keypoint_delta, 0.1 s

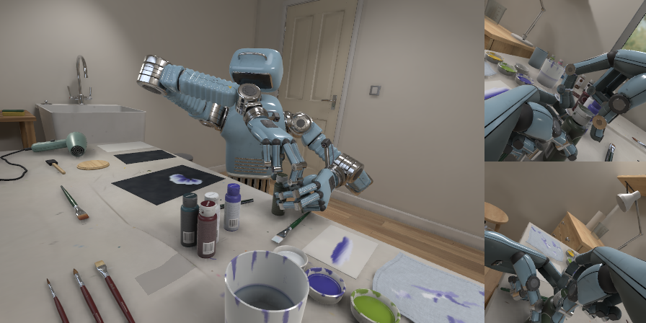R 111 195 571, 4 100 -6, 45 -7 -89, 44, tips 16 59 127, 26 119 127, 7 119 128, -9 63 72, -20 61 62. L 116 241 574, -92 34 19, 20 0 98, 27, tips 16 -69 126, 26 -112 127, 6 -113 127, -10 -64 57, -22 -63 51. Camera 293, 2 27 96, 100 -7 0

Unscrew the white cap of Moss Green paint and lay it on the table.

R507499501516500498464500493t500499500i500500500m500500500r500500500l500500500 L500501500498500485504501514t501483496i498515497m499513497r500500500l501500500
